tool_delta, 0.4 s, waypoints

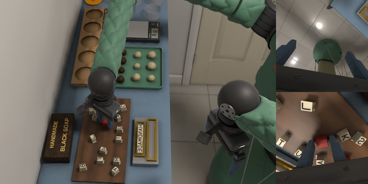R -106 1008 733, 0 100 0, -78 0 62, 34. L 221 787 481, 0 100 0, -36 0 93, 110. Camera 1038, 1 76 66, 100 -1 0

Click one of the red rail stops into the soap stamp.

R500500500500500500466 L500500500500500500500
